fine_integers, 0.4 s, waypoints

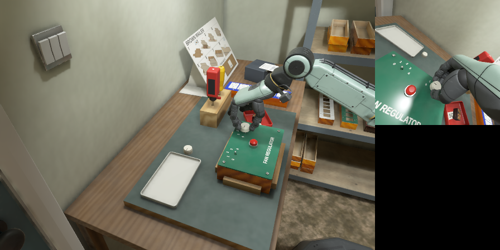R 331 411 121, 0 0 -100, 51 86 0, 23, tips 19 34 148, 31 76 150, 8 77 149, -13 52 67. Base. Camera -342 648 649, 80 -5 -60, -10 -99 -6
33061,41123,12085,8269,30290,-18,2306,1915,3414,14826,3051,7558,14986,810,7702,14909,-1334,5194,6709,0,0,0

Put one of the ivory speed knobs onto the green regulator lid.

32688,41185,12010,8257,30264,-35,800,2122,5226,14305,2918,6687,14745,731,6989,14639,-1332,5197,6701,19,-1,0
